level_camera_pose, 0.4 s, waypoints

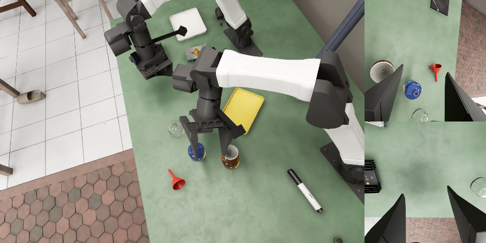R -178 674 554, 0 99 -10, 56 -9 -82, 75. L -35 623 213, -20 79 -58, -91 -36 -18, 75. Camera 789, -15 88 44, 99 17 0
R456669388500599490556491418075 L491656303480579442409464482075

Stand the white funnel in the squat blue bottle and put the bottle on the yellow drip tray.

R457668387500599487560490420075 L484665315475572436403483519075
